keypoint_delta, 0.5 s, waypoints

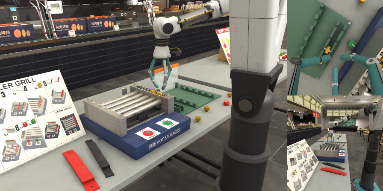R 81 421 1180, 0 100 -1, -72 -1 -69, 27, tips 0 -20 200, 18 10 199, -17 10 199. Base. Camera 1326, -1 37 93, 100 2 0

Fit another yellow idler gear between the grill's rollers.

R510579520496500498502501504t500500500i500500500m500500500 B500500500
